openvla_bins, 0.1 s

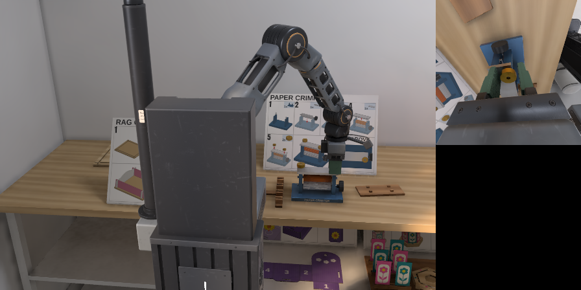R 388 75 1604, 4 93 37, -18 37 -91, 35. Base. Camera 799, -4 -93 -37

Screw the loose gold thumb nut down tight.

128 128 128 127 118 124 0 128 128 128
